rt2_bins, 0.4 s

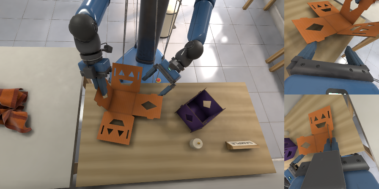R 521 -129 90, 50 25 -83, -1 -96 -29, 6. L 435 59 27, 58 -58 -57, -71 -71 0, 93. Base. Camera 731 13 620, -39 1 -92, -16 98 8

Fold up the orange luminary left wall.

0 128 145 122 74 128 128 255 128 121 140 128 128 128 40 128 128 128
